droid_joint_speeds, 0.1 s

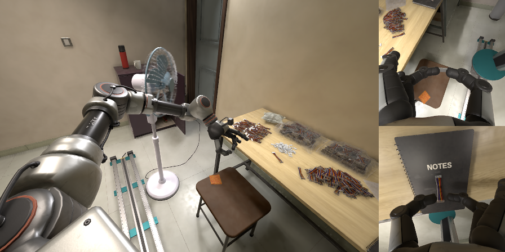R joints 95 41 -119 72 100 -70 150, 678 -437 810, -4 -6 -100, -53 -85 7, 18, tips 0 -19 129, 23 103 128, 0 17 130, -23 103 128. L joints 100 50 -121 84 -27 53 173, 604 181 949, -2 -74 -67, -99 12 -11, 11, tips 0 17 129, 23 -86 140, 0 -11 132, -23 -87 141. Torso joints 635. Base. Camera 122 53 1385, 67 49 -55, 59 -81 0

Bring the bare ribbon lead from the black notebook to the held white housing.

[-0.26, -0.16, 0.03, -0.35, 0.05, 0.10, -0.17, 0.86, 0.000, 0.000, 0.000, 0.000, 0.000, 0.000, 0.000, 0.000, 0.000, 0.000, 0.000, 0.000, -0.21, -0.01, -0.22, 0.06, 1.08, -0.16, 0.08, 1.00, 0.000, 0.000, 0.000, 0.000, 0.000, 0.000, 0.000, 0.000, 0.000, 0.000, 0.000, 0.000, 0.053, 0.000, 0.000, 0.00]
